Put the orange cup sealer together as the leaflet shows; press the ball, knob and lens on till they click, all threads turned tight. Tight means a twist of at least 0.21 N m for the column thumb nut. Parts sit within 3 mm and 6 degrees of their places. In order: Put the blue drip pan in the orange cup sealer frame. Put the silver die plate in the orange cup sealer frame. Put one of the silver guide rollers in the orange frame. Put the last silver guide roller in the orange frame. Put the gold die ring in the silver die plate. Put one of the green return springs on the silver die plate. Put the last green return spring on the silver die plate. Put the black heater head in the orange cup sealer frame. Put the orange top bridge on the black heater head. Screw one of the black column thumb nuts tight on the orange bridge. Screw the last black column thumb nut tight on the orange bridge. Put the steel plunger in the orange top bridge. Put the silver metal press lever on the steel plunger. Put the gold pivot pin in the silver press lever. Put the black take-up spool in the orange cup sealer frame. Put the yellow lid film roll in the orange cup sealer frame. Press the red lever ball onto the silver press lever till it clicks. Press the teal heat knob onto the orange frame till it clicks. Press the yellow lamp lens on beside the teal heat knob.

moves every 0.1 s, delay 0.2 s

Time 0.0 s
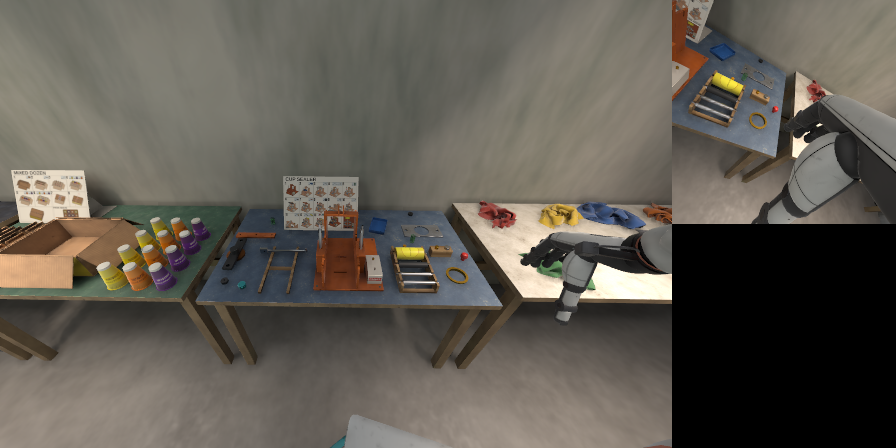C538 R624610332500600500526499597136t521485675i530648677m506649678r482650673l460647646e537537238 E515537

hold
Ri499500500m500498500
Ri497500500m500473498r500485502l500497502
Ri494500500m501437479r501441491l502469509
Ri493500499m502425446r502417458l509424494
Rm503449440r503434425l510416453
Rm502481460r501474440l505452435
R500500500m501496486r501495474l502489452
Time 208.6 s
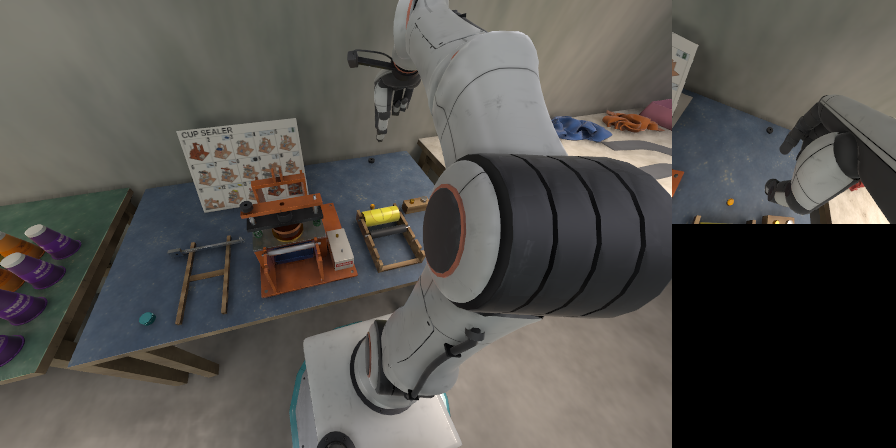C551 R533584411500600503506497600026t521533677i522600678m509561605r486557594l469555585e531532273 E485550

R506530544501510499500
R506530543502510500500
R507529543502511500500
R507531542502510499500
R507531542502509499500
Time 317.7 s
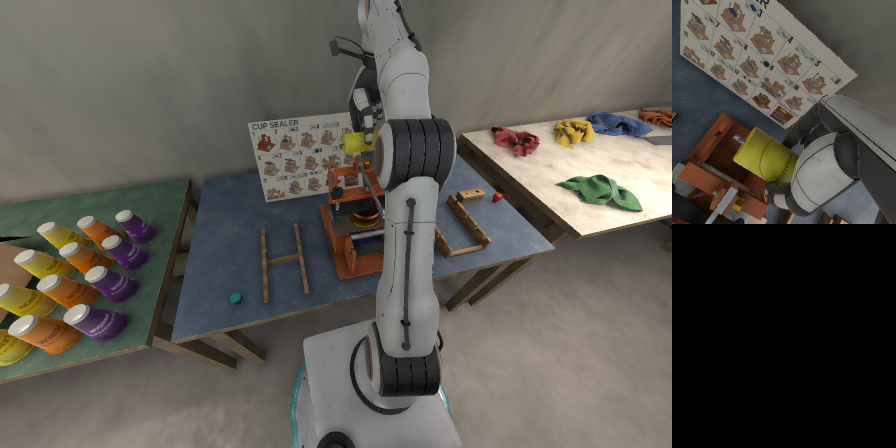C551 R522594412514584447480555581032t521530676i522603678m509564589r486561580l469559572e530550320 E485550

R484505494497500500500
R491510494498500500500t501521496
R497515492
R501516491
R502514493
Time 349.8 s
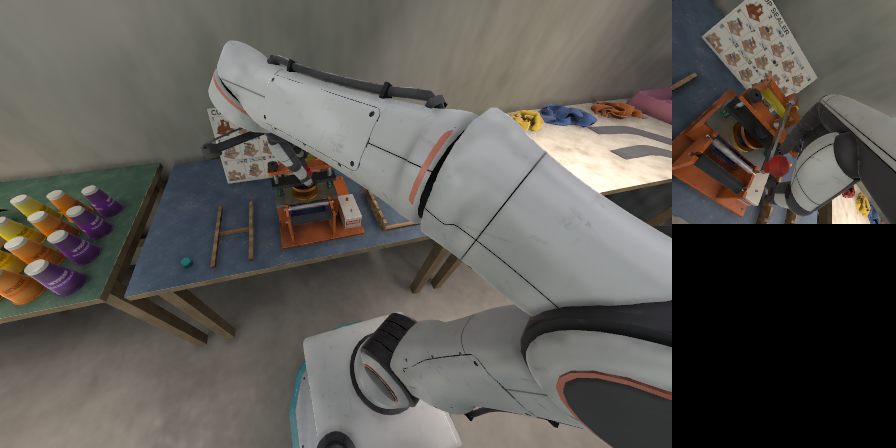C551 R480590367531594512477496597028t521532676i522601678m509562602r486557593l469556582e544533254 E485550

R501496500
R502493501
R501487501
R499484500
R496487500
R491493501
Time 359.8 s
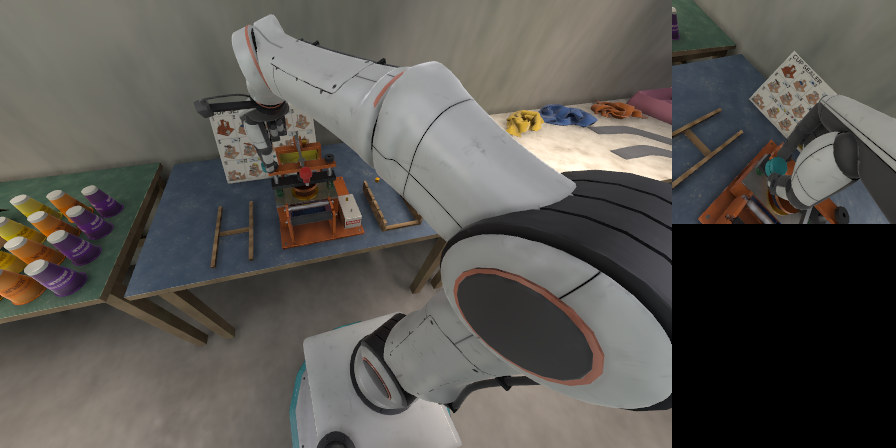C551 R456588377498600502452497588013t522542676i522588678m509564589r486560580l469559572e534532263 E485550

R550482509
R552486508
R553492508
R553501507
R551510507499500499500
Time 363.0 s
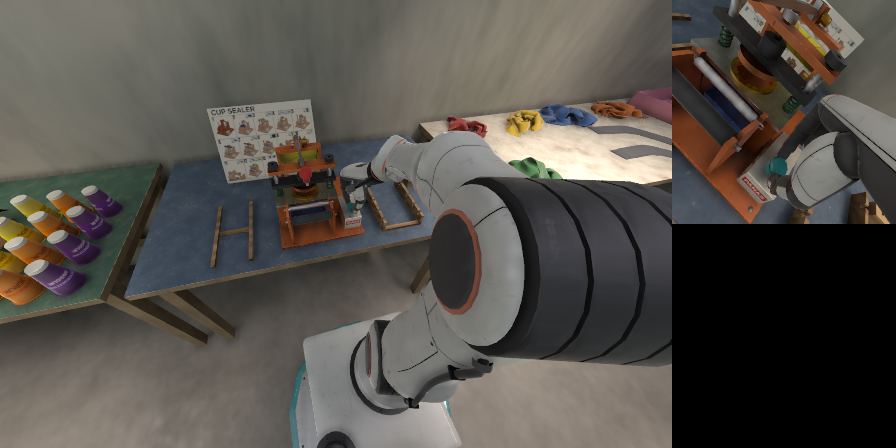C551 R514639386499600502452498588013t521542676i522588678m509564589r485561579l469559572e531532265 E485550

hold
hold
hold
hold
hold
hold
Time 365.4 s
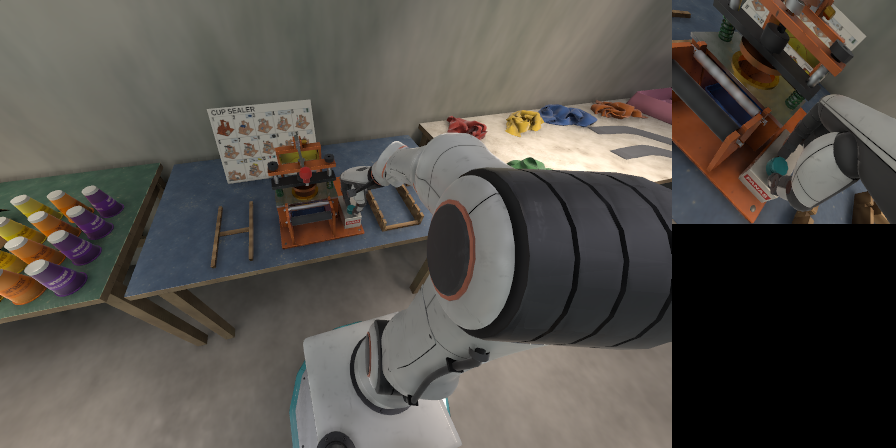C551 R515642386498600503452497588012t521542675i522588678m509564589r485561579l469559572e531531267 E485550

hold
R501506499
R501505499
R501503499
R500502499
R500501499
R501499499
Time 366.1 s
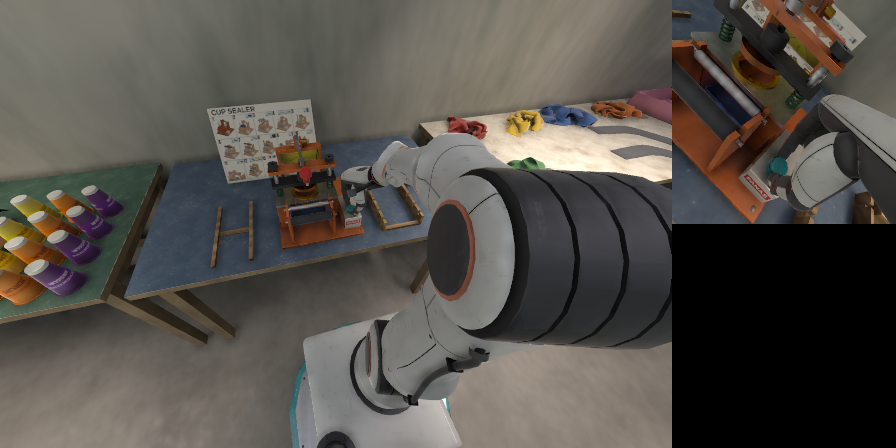C551 R515642386498600503452497588012t521542675i522588678m509564589r485561579l469559572e531531267 E485550

R501498499
hold
hold
R500499499
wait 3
Rt503521494i504479493
Rt501506499i501494499
Rt500499500i500501500l500500501
Rt500499500i499501500l500500501
Rt500498500i499501500l501500500
Rt500498500i500501500l501500500
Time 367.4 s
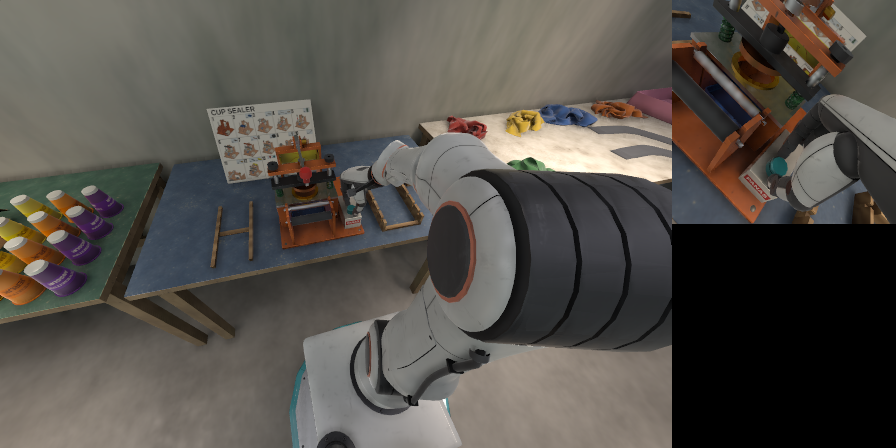C551 R515642386498600502452497588015t521540676i522591678m509564589r485561579l469559573e531532266 E485550

R501500500t500494500i500507499m500500503r501499502l500499502
Ri500509499m500498507r501498506l500497504
Ri500506500m500496508r501498505l501497508
Rm500500507r500498508l500500505
R500498500m500501506r499499506l501500503
R500493499t501500501m500502505r499499506l501500502
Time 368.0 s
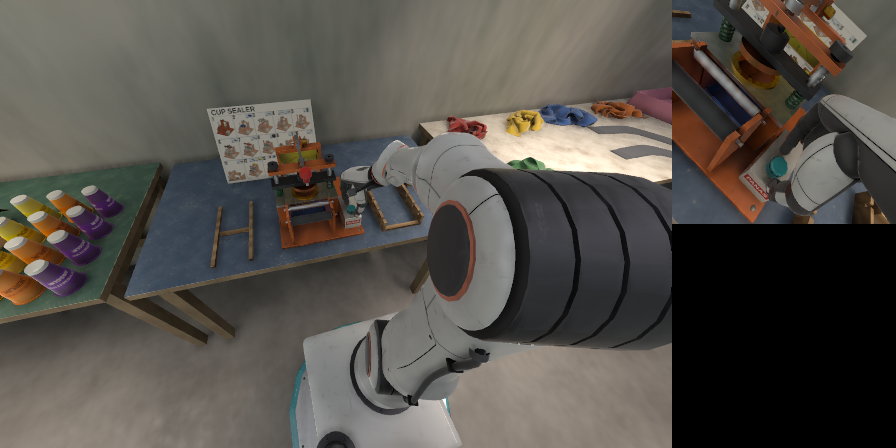C551 R515642386498600502452497588025t521534676i522600678m509561597r486558585l469556579e531531266 E485550

R500487499m500500503r500500503l501500502
R501482500m500500503r500500503l500500502
R502482502l500500502
R506487507m500500503
R511495512l501499501
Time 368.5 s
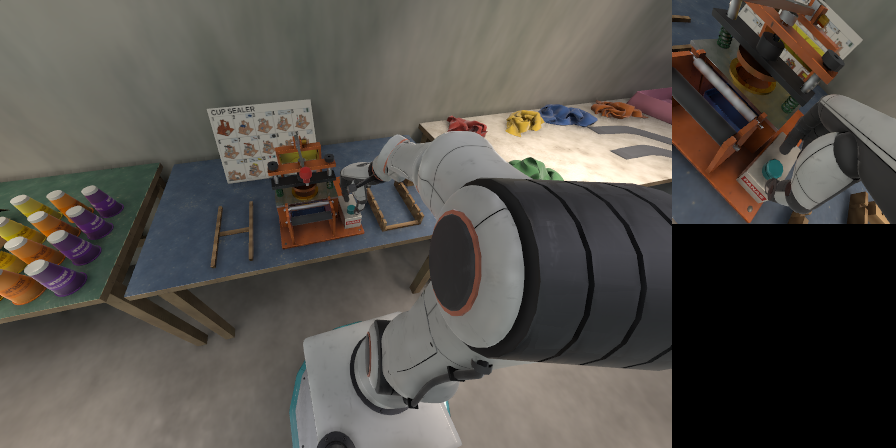C551 R515636386498600502452497588026t521534677i522600678m509562603r486557593l469556582e531532263 E485550

R515498517l501499501
R516499519
R518499523
R519500528
R520502535
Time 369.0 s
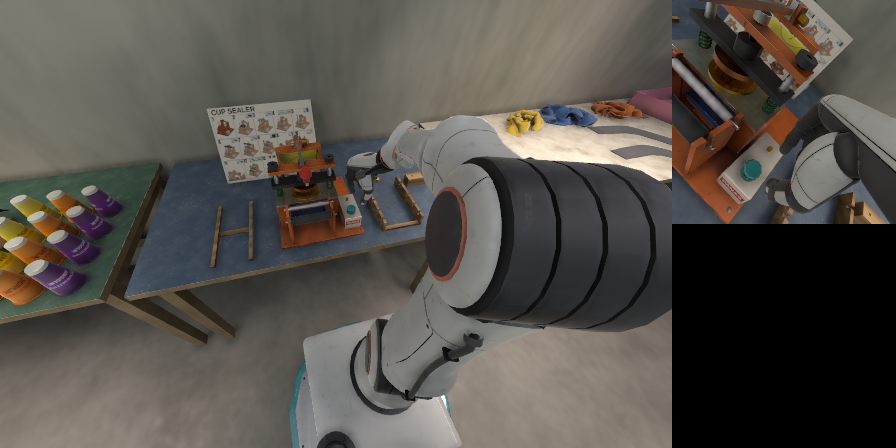C551 R521633393498600502452497588025t521534677i522600678m509562605r486557594l470555584e531532270 E485550

R522504541
R522506545
R521507548
R522508550
R524508549
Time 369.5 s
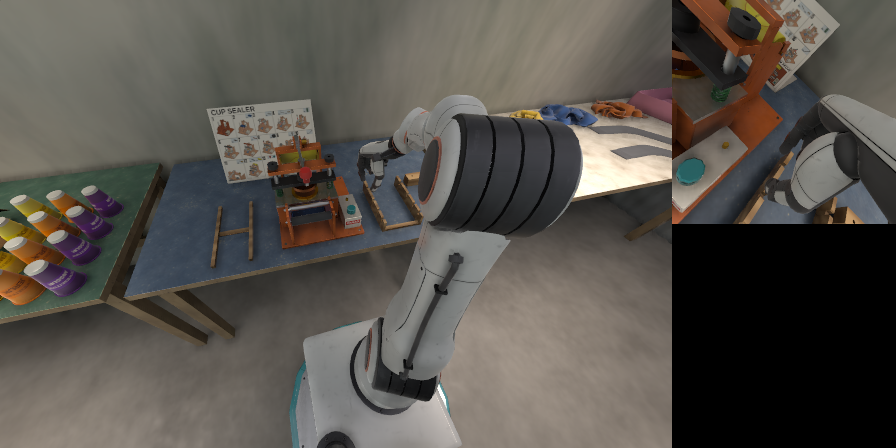C551 R532635413498600501452498587025t521534677i522600678m509562605r486557594l470555584e536535291 E485550

R525508548
R525508545503501499500
R523512537
R517516527
R509519515
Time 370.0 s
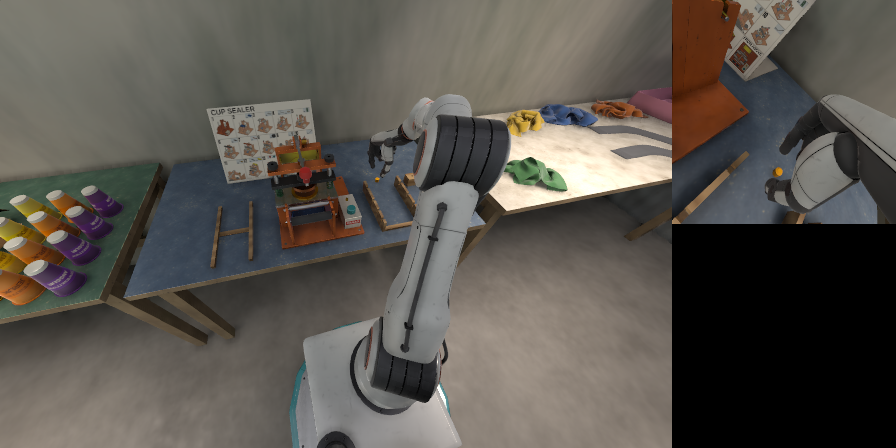C551 R546641442498600501452498588025t521534677i522600678m509562605r486557594l470555584e545550319 E485550

R502517504
R499508499
hold
R499499499501500500500
hold
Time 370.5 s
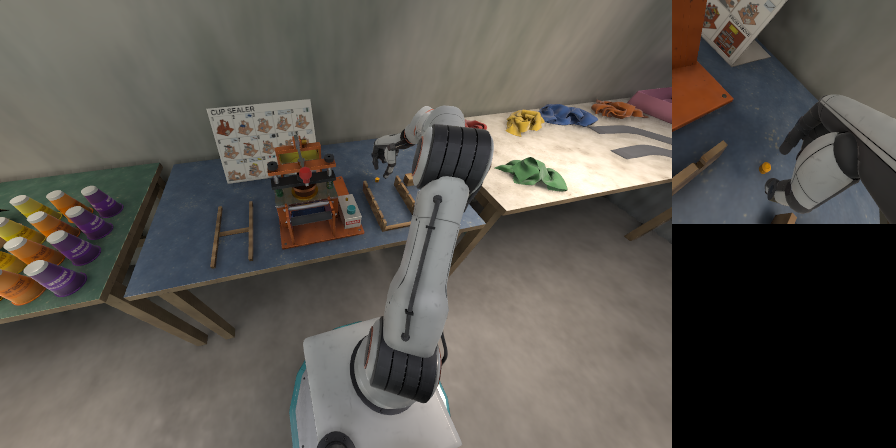C551 R550649447499600502452497588025t521534677i522600678m509562605r486557594l470555584e547554324 E485550

R500499499
hold
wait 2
R499498498
hold
hold
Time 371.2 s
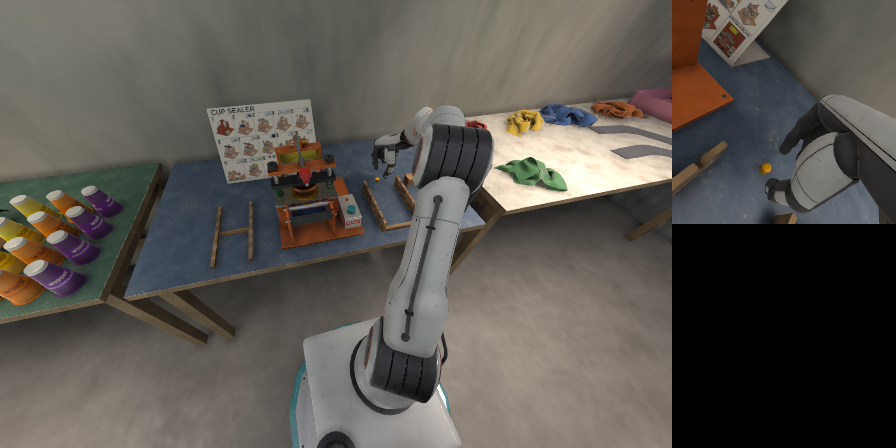C551 R550649447498600503452497588025t521534677i522600678m509562605r486557594l470555584e546554323 E485550

hold
R499505500t500503500i500497500
R498511502t500504499i500496499m500500499
R497515502t501512498i501489498m500500496r500500497l501501498
R497515502t500502500i500499500m499500500r501500500l500500501
R497514501t500506499i500494499m500500499r500500498l500500499
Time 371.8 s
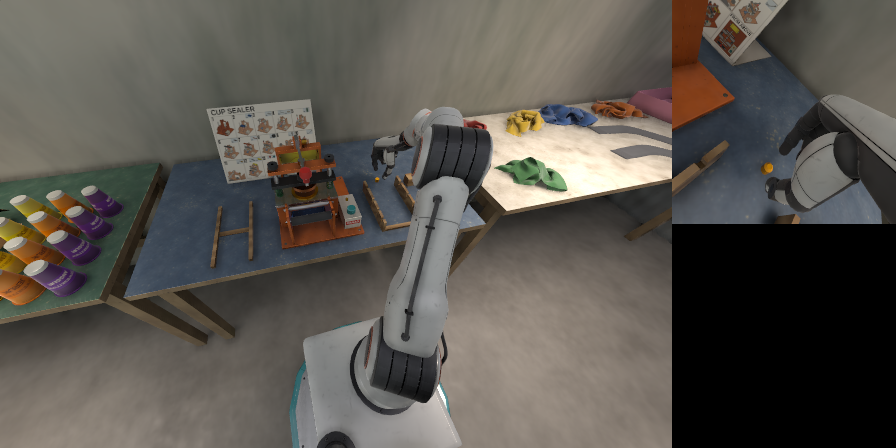C551 R549652448498600503452497588020t522538676i522596678m509562605r486557594l470555584e547555325 E485550

R498512501t499494501i499504501m500500503r500500502l500500501
R498508500m500500502
R499506500
hold
hold
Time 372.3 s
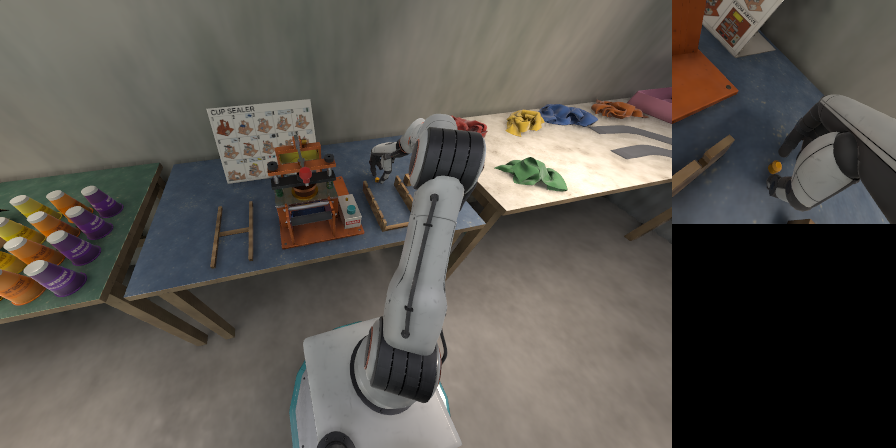C551 R548659449498600503452497588019t521539676i522595678m509562605r486557594l470556584e547557327 E485550

hold
hold
Rt500504500i499498500
Rt500506500i499495500
Rt500506500i500495500
R499499499t500505500i500494500
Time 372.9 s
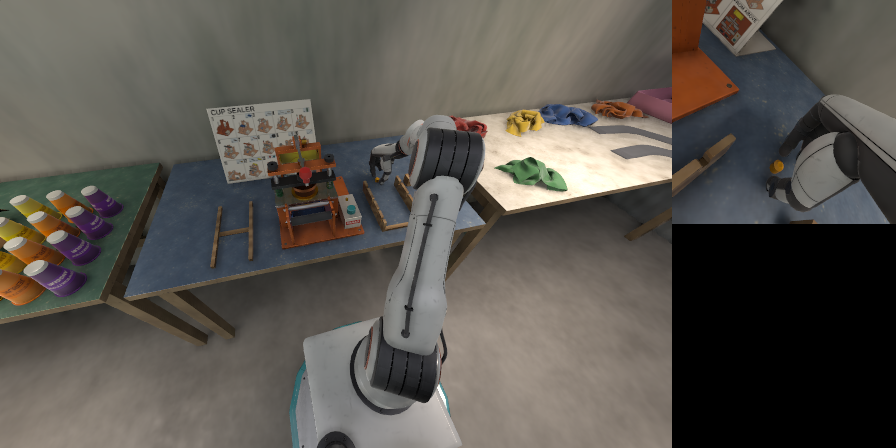C551 R548660449498600503452497588018t521539677i521596678m509562606r486557594l470556584e547557327 E485550

Rt500504500i500494500
Rt500504500i500494500
Rt500504500i501494500
Rt500504500i501494500
Rt500505500i501494500
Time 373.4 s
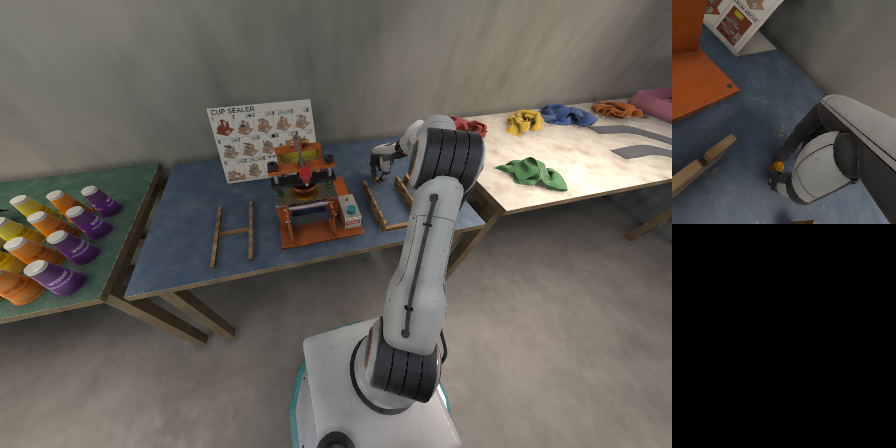C551 R548660449498600503452497588005t521547677i522585678m509562606r486557594l470556584e547557327 E485550

Rt500504498i500495498m500500499r500500499
Rt501508497i501491497m500500496r500500496l501500497
Rt502513496i502488496m500499495
Ri502489496m500500495r500500496l501501496
R500496499t502513496i502488496m500500495r500500496l501501496
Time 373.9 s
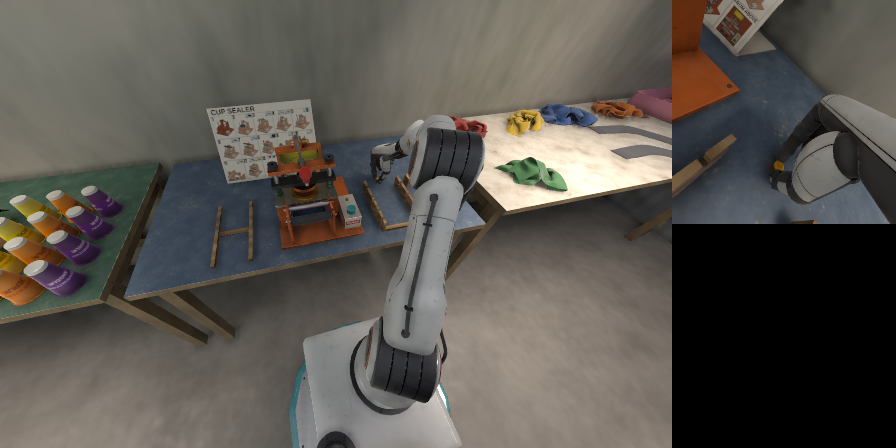C551 R548660449498600503452497588003t521548676i522583678m509562603r486557591l470556582e547557327 E485550

R500492499m500500496r500500496
R500487499m500500496r500501496l500501497
R500483499m500500496r500501496l500501497
R498481497m500500496r499501496l500501497
R495482493m500500496r499501496l500501497
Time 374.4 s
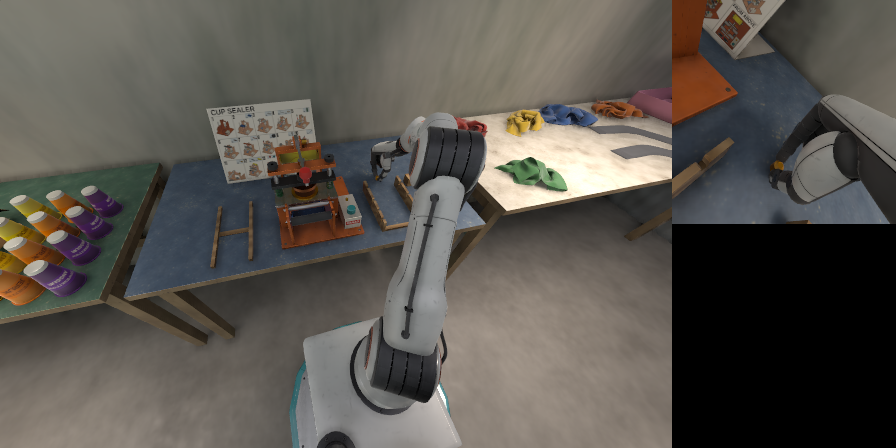C551 R548656449499600503452497588002t521549676i523582678m509562596r486558585l470558577e546556326 E485550

R491483488m500500496l500501497
R488482485m500501497r500502498l500501498
R486481481
R484479477
R481478471m500501499r499502499
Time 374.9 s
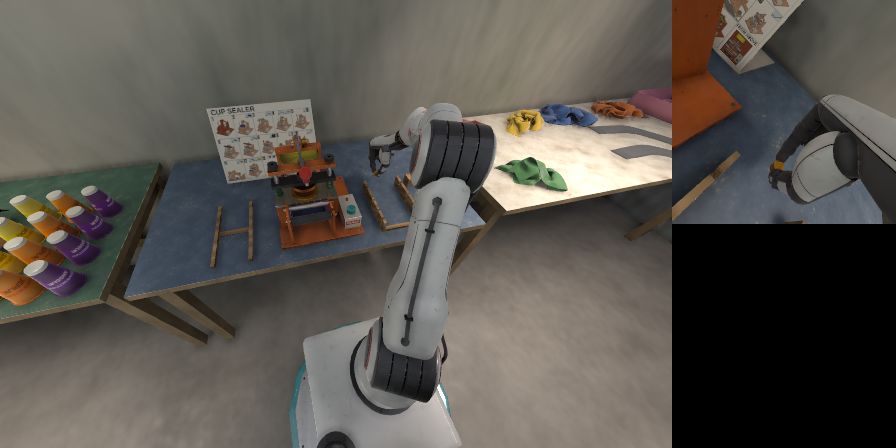C551 R544647443499600504452496588003t521549676i523582678m509563590r486559580l469559573e544551320 E485550

R478477465
R475480459
R473483456
R472488457
R473492461
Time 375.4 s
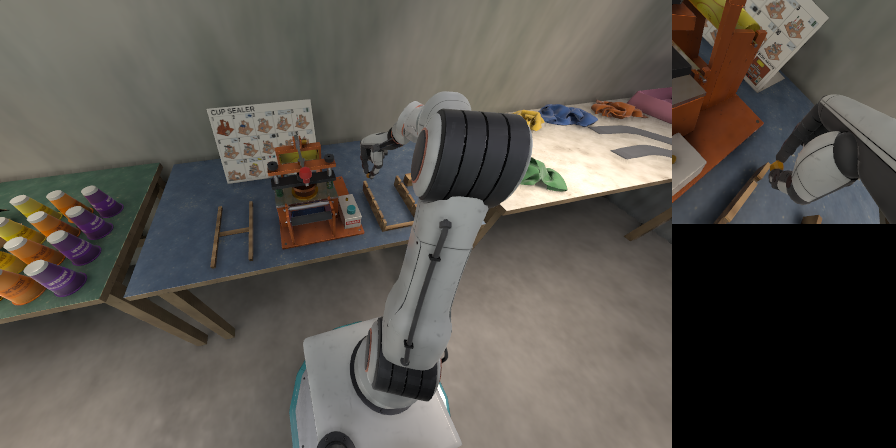C551 R532636425499600504452496588003t521549676i523582678m509564589r485561580l469560572e538539303 E485550

R474495466
R477495472
R480496477
R482496480
R485496484
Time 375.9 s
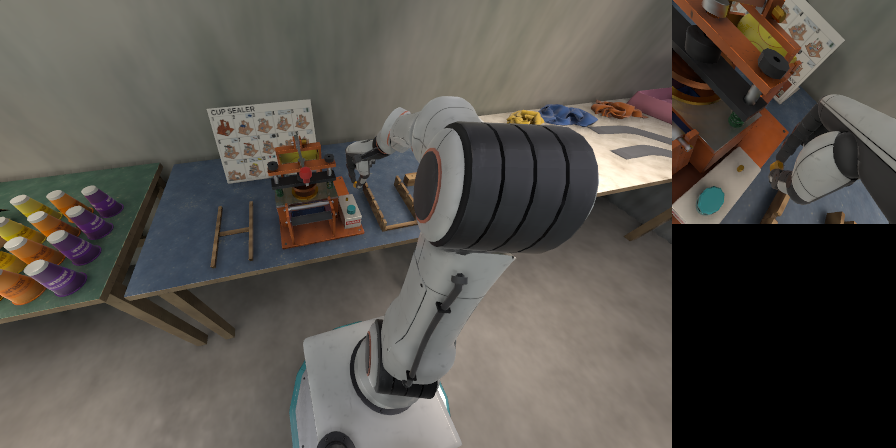C551 R518632407499600504452496588003t521549676i523582678m509564589r485561580l469560572e533533283 E485550

R487497487
R491505491
R496512495
R499516498
R500513500
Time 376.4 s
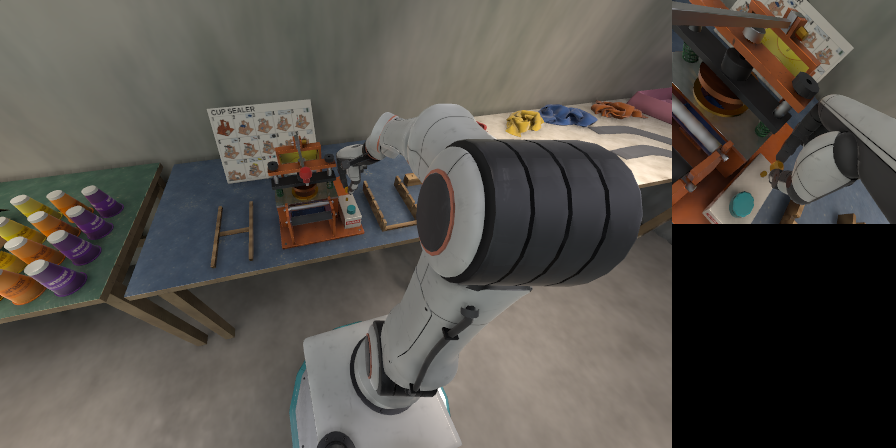C551 R511634400499600503452497588003t521549676i523582678m509564589r485561580l469560572e531532276 E485550

R500507499
R501501499
hold
hold
hold
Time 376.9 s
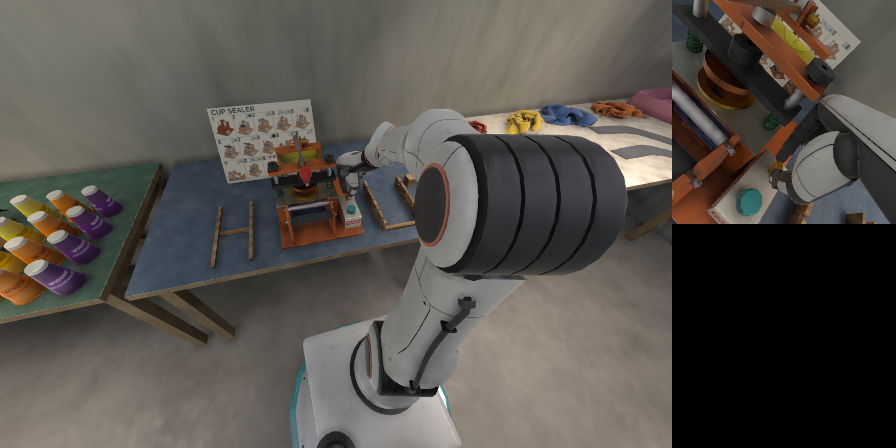C551 R511637400498600503452497588003t521549676i523582678m509564589r485561580l469560572e531532277 E485550

hold
R500500500
hold
R500500500
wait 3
R500502499
R500504500
R500505500
R500504500
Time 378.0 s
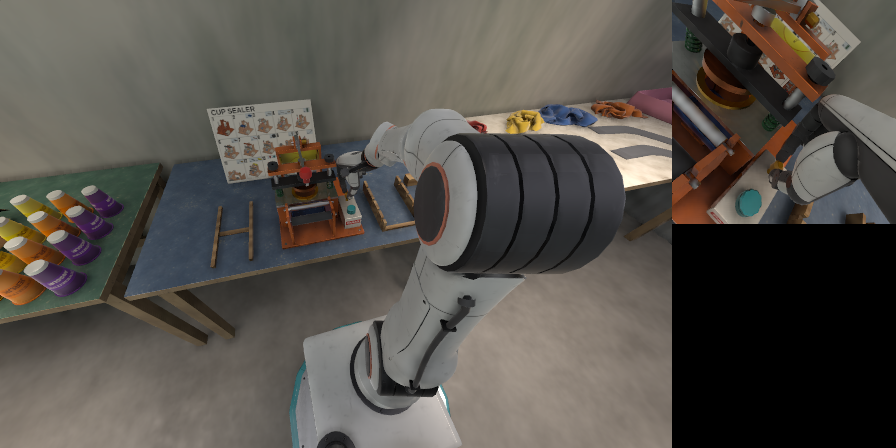C551 R511638400498600503452497588003t521549676i523582678m509564589r485561580l469560572e531532278 E485550

R501504499
R501504500
R500504500
R500503499
hold
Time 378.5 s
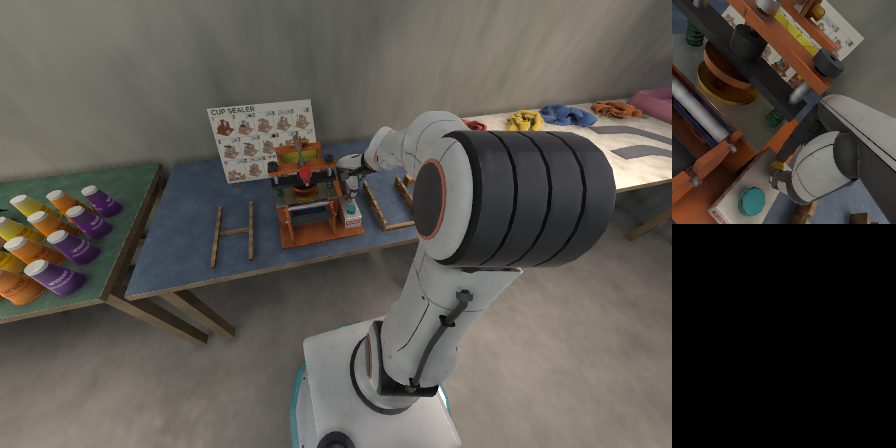C551 R511641401498600503452497588003t521549676i523582678m509564589r485561580l469560572e531532279 E485550

hold
hold
R500501500t503516496i502484495
R500504500t503517495i502484494
R500506499i503483494
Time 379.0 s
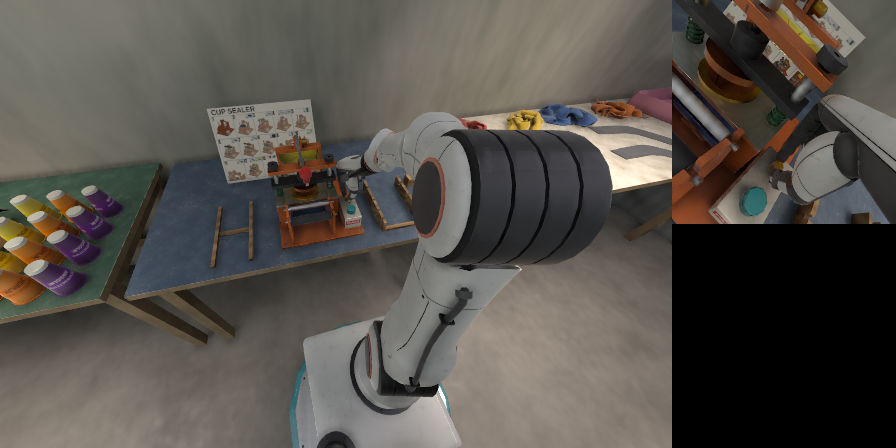C551 R511642401498600503452497588003t522549676i522582678m509564589r485561580l469560572e531532280 E485550

R500508499
hold
R500507499
hold
R500508499
hold
Rt501518495
hold
R500508499500500500500
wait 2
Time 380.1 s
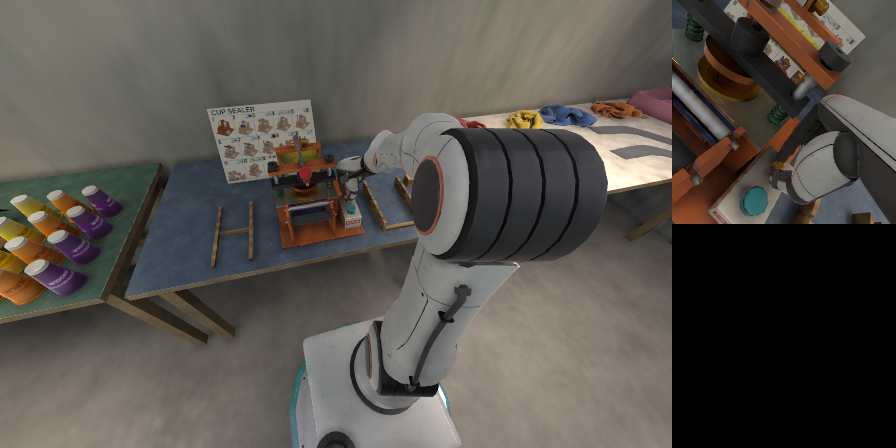C551 R511643401498600503452496588003t522549676i523582678m509564589r485561580l469560572e531533281 E485550

R500507499
R500506499
R500504499
R500503499
R500501499
R500499499
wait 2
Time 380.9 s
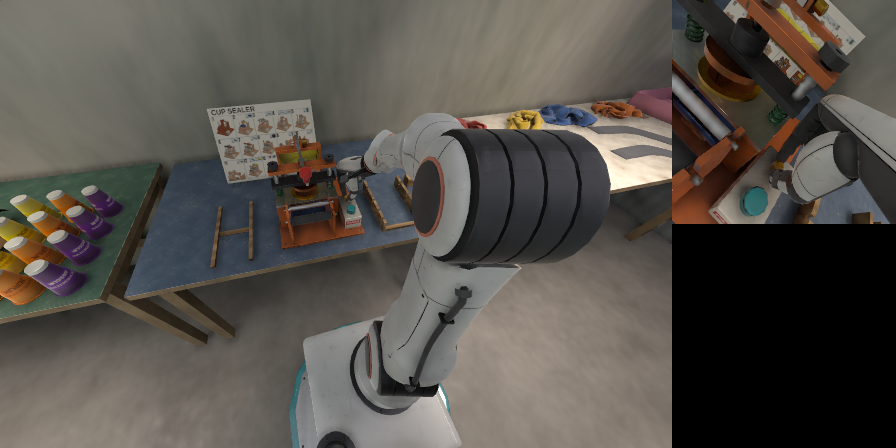C551 R511642401498600503452496588003t521549676i523582678m509564589r485561580l469560572e531532280 E485550

Rt501513496i502487496
Rt501504499i501496499
Rt500499500i500501500
Rt500499500i500501500
Rt500498500i500501500
Rt500498500i499502500
Rt500495500i499506500m500499502r500499502l500499502
R500499500t500490500i498512499m500501505r500500505l500500504
Rt500492500i499510500m500500507r500498505l500498505
Rm500495508r501495506l501497508
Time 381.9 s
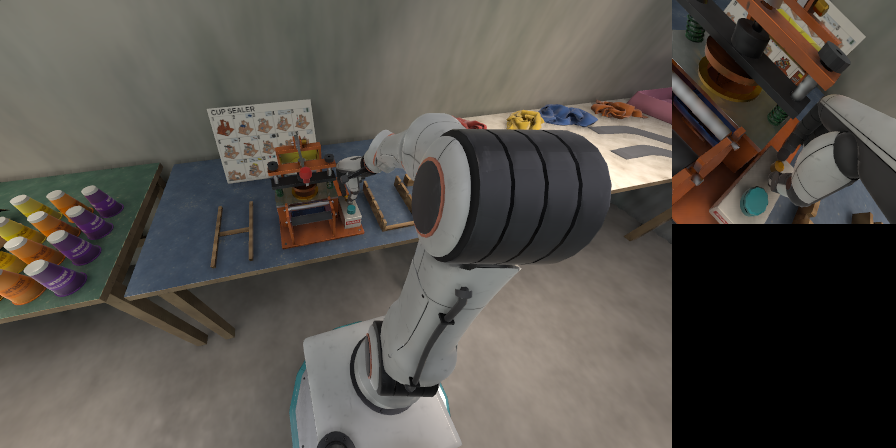C551 R511642400498600503452496588011t521543677i522588678m509564591r485560581l468559574e531532280 E485550

Ri500501500m499498509r500497506
Rm499500507r500498505l501498504
Rm500502505l501500502
R501494499m500500503r500500503l501500502
R501488499
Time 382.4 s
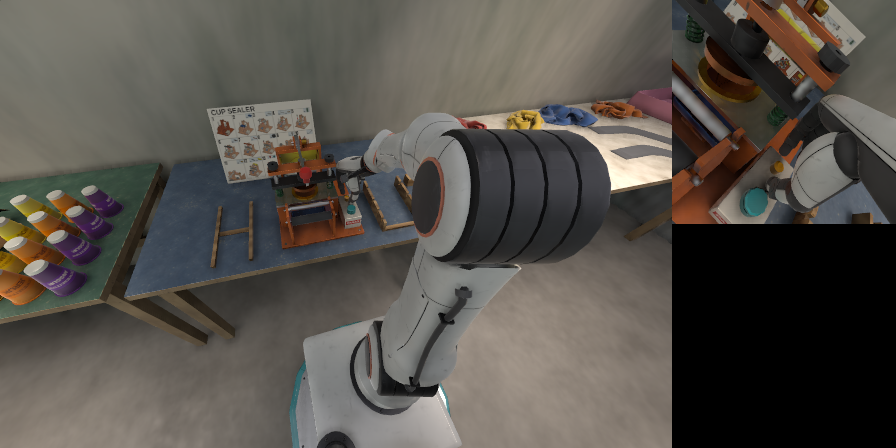C551 R511642401498600503452496588021t521537677i522597678m509562603r486556590l469555583e531532280 E485550

R500484499r500501502
R500483499
R503483497
R506484494
R508486492
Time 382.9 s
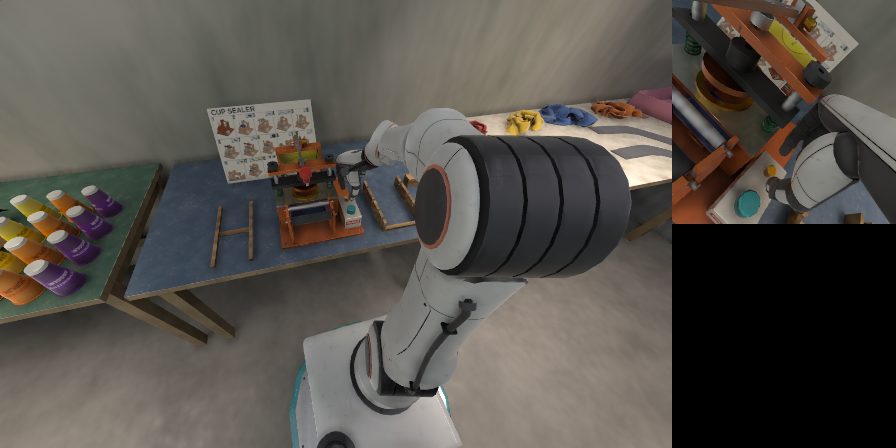C551 R512634400498600504452496588021t521537677i522597678m509561605r486557593l470556584e531532276 E485550

R510485491
R511483489
R513481488
R515478486
R517475485
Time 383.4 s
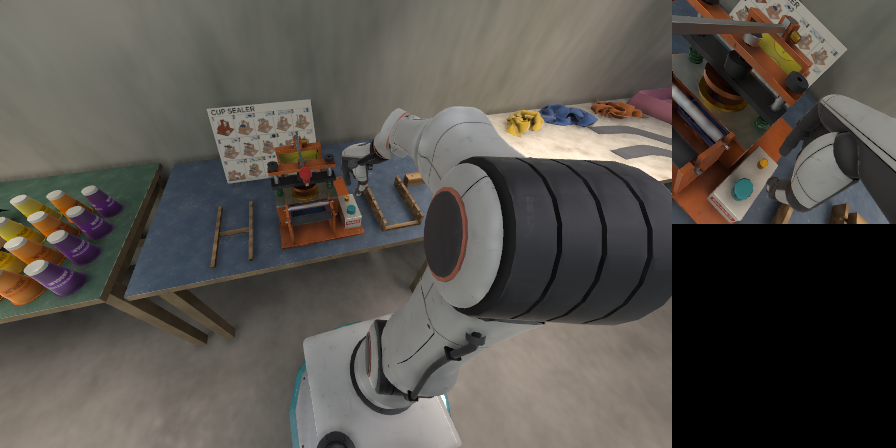C551 R516627395498600504452496588021t521537677i522597678m509561605r486557593l470556584e531532269 E485550

R516476485
R514480488
R509488493
hold
hold
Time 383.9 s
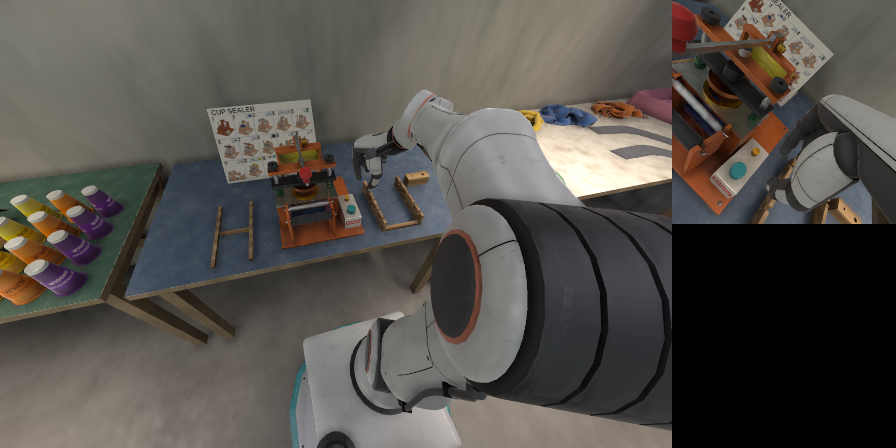C551 R524615389498600504452495588021t521537677i522597678m509561605r486557593l470556584e530532260 E485550

hold
hold
hold
hold
hold
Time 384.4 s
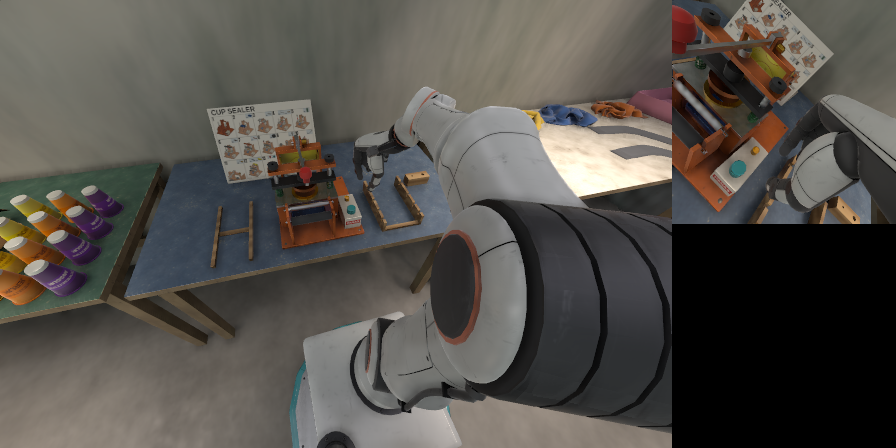C551 R525615388498600503452496588021t521537677i522597678m509561605r486557593l470556584e530532260 E485550

hold
hold
hold
hold
hold
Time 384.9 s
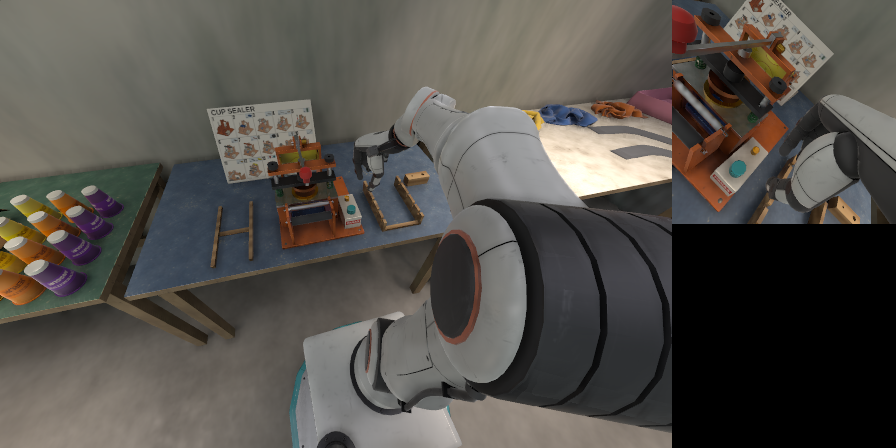C551 R525615388498600503452496588021t521537677i522597678m509561605r486557593l470556584e530532260 E485550

done
